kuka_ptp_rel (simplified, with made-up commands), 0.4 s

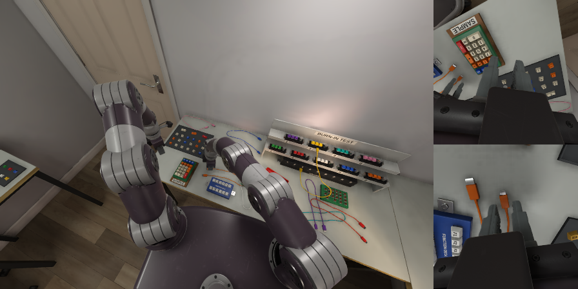R joints -40 82 11 47 6 39 -70, 455 159 33, -2 7 -100, 97 26 0, 21. L joints 32 32 25 93 -3 30 108, 402 407 210, -2 2 -100, 69 72 1, 23. Torso joints 834. Base. Camera 15 19 901, 57 13 -81, 22 -97 0

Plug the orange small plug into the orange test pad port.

R: PTP_REL {A1 -0.04, A2 5.02, A3 -1.69, A4 -4.24, A5 -0.11, A6 0.92, A7 0.18}
L: PTP_REL {A1 0.00, A2 0.11, A3 -0.04, A4 -0.12, A5 0.01, A6 0.07, A7 0.00}
